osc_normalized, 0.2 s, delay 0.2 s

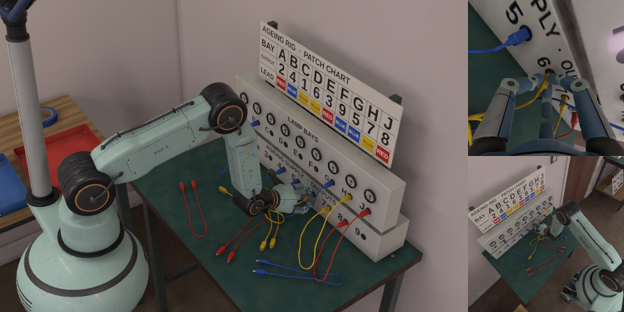R 646 -73 823, 90 0 -43, 22 -86 46, 9, tips 0 -13 147, 10 6 146, -10 8 147. Base. Camera -317 -1074 2090, 44 64 -63, 82 -57 0

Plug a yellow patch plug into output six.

[0.000, 0.006, 0.004, -0.005, 0.013, -0.041, 0.80, 0.000, 0.036, -0.029, -0.042, -0.022, -0.044, 0.042, -0.024, -0.044, 0.000, 0.000, 0.000]
